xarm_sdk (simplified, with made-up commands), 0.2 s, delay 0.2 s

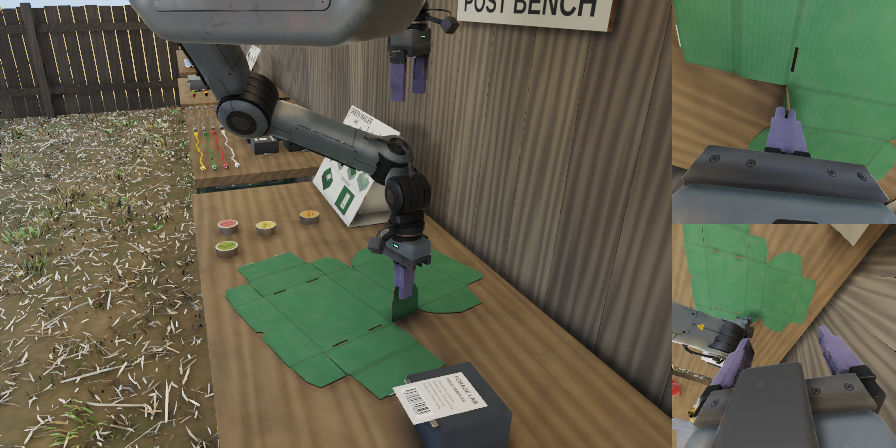R 505 34 427, 0 0 -100, 100 -5 0, 94. L 317 -42 66, -1 0 -100, 45 89 0, 2. Base. Camera -537 -361 611, 80 44 -40, 48 -88 -2
right.set_servo_cartesian([505.0, 34.4, 426.5, -180.0, -0.1, 86.9])
right.set_gripper_position(850)
left.set_servo_cartesian([317.1, -41.8, 65.9, -179.7, -0.3, 153.3])
left.set_gripper_position(16)
base.move(0.0, 0.0, 0.0)

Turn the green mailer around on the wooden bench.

right.set_servo_cartesian([505.0, 34.5, 426.2, -180.0, -0.1, 86.9])
left.set_servo_cartesian([353.1, -48.2, 63.9, -180.0, -0.3, 170.6])
left.set_gripper_position(2)
base.move(-0.1, 0.0, 0.0)
